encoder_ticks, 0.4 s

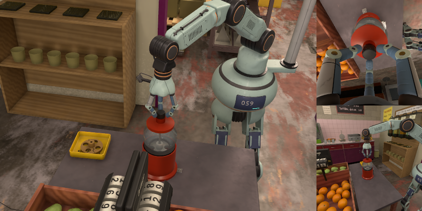R joints 45 46 55 5 75 -170, 453 -453 1042, 0 0 -100, -55 83 0, 37, tips 0 -27 147, 23 13 147, -23 14 147. Torso joints 292. Camera 1507 -501 1786, -83 3 -56, 1 100 3
2561,2566,2676,2103,2898,117,37,0,-27,147,23,13,147,-23,14,147,292

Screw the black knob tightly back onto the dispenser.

2561,2566,2675,2103,2898,142,28,0,-22,147,18,10,147,-19,11,147,292
